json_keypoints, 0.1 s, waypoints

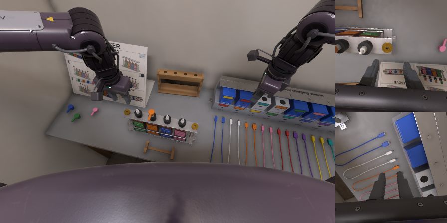R 429 -334 226, 0 0 -100, 84 -55 0, 22. L 443 175 199, 1 -1 -100, 28 96 0, 46. Base. Camera 121 -1 679, 48 -1 -88, -1 -100 0
{"right": {"points": [429.8, -334.2, 346.4, 412.1, -322.6, 226.5, 446.9, -345.3, 226.4]}, "left": {"points": [441.9, 175.8, 318.6, 452.1, 206.9, 198.5, 433.4, 143.4, 198.7]}, "base": [0.0, 0.0, 0.000]}

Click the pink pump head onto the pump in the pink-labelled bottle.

{"right": {"points": [429.3, -334.6, 346.5, 411.9, -323.2, 226.5, 446.7, -345.9, 226.5]}, "left": {"points": [471.9, 251.8, 268.4, 481.8, 282.9, 148.3, 463.5, 219.3, 148.6]}, "base": [0.7, 0.5, 0.000]}
